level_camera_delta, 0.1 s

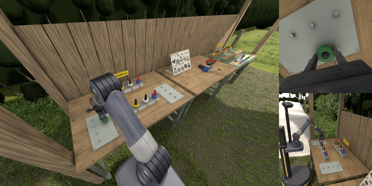R -297 695 439, 0 100 0, -46 0 89, 55. Base. Camera 1579, 0 67 74, 100 0 0

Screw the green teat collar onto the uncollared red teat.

R507487502500494500492 B500500500
